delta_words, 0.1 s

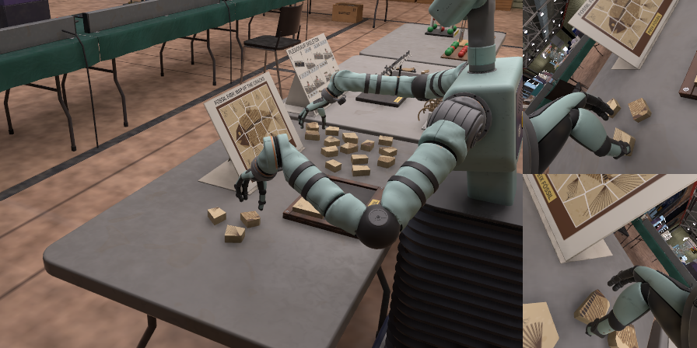R 208 720 1908, 0 100 0, -100 0 10, 67, tips 12 -1 105, 18 79 106, 3 79 105. L -10 668 1216, -1 100 1, 68 1 -74, 51, tips 13 -7 105, 18 -71 106, 3 -70 105. Base. Camera 771, 1 44 90, 100 -2 0

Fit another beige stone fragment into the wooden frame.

R down 8 away 1t500500500i500500500m500500500 L open 1t500501500i500500500m500500500 B500500500
